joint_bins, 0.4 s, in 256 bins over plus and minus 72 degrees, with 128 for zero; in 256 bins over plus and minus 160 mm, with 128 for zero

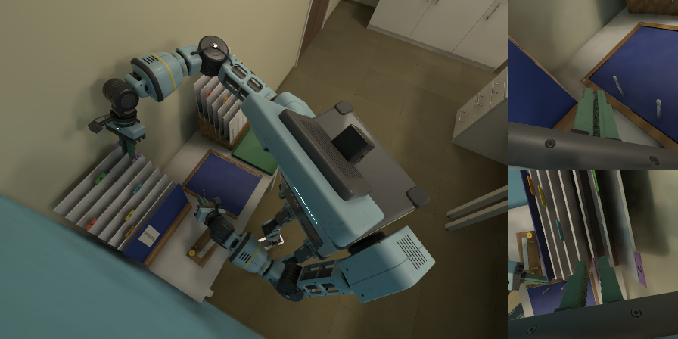R joints -34 122 52 86 115 -72 -15, 536 -400 405, 29 18 -94, 58 -82 3, 16. L joints 40 -7 -58 82 50 -44 108, 370 -259 120, 11 -89 -44, -80 19 -57, 4. Torso joints 496. Base. Camera 396 170 1126, -26 -41 -87, -90 44 6

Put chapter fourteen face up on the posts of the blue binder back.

124 131 128 126 128 133 129 34 128 128 128 128 128 128 128 16 128 128 128 128
